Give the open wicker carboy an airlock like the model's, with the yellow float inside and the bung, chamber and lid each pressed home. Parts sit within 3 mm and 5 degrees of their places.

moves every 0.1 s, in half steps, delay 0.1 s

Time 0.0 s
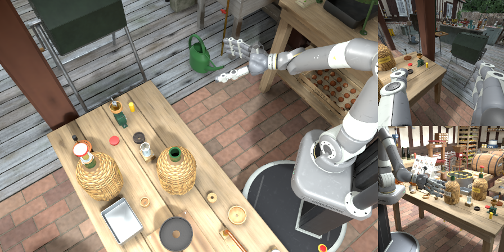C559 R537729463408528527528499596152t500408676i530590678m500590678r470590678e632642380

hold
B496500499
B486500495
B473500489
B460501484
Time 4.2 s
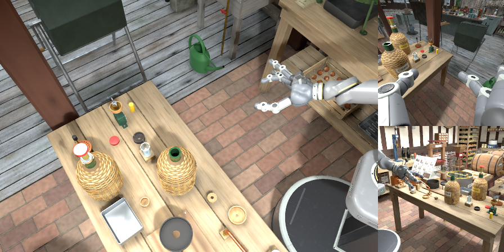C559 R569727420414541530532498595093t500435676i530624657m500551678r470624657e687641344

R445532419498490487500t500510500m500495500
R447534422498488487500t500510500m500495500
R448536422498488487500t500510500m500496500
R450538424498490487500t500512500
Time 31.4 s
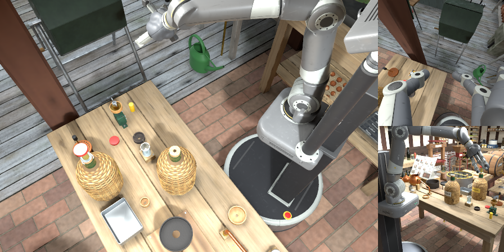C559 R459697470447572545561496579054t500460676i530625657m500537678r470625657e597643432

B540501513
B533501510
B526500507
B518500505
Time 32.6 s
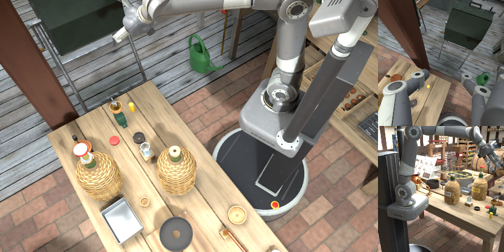C559 R441696475444572542556496582054t500460676i530625657m500537678r470625657e578643445

R502482490500494500500
R502486488500494500500
R502484488500494500500
R502484488500496500500e505500509
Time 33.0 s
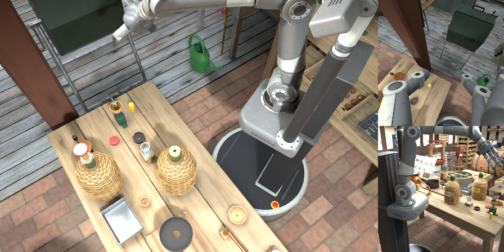C559 R441691472442572539552496585054t500460676i530625657m500537678r470625657e580643444

R502486488500496500500e506500515
R504484490500494500500e506500515
R504480487500492500500e508500514
R503484480500492500500e508498510
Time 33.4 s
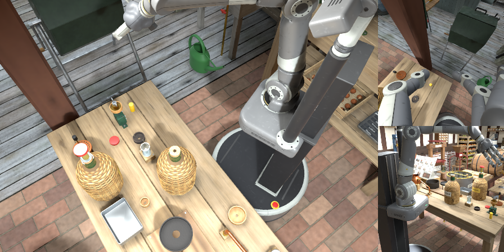C559 R442688470441572537549496587054t500460676i530625657m500537678r470625657e581643446

R504492474500492500500e509498506
R505496470498490500500e511498506
R505496470498490500500e511500508
R505496470500490500500e511500508
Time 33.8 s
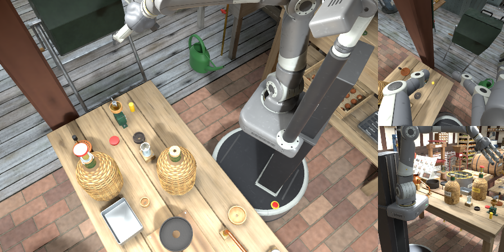C559 R443686464438572532543496590054t500460676i530625657m500537678r470625657e583642447

R505498468500490500500e511500508
R506498466500488500500e510500512
R507504459500484500500e509500528
R508512451498482500500e508504550
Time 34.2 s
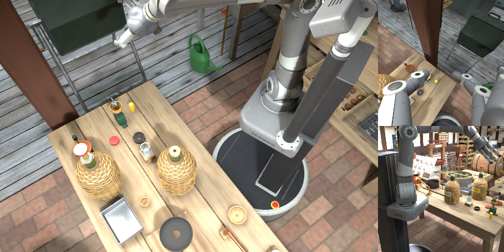C559 R444686456436572527535496594054t500460676i530625657m500537678r470625657e586642449

R511512447498480500500e503510563
R513520439500476500500e497516579
R513530427500470500500e486524591
R513540423498464500500
